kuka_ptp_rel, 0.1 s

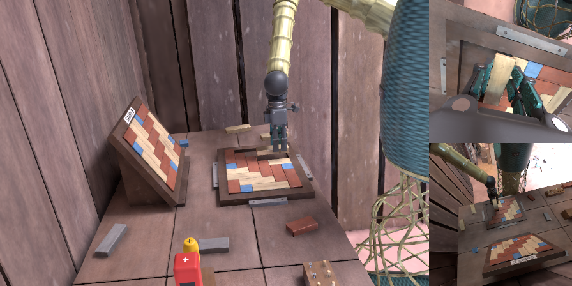R joints 123 41 30 136 -97 -47 70, 494 -201 81, -1 1 -100, -24 97 1, 39. Torso joints 661. Base. Camera 408 970 642, 25 -87 -42, -97 -23 -10

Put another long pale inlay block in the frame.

PTP_REL {A1 0.08, A2 0.50, A3 -0.60, A4 -0.22, A5 -0.24, A6 0.22, A7 -0.66}
GRIP(28.9)
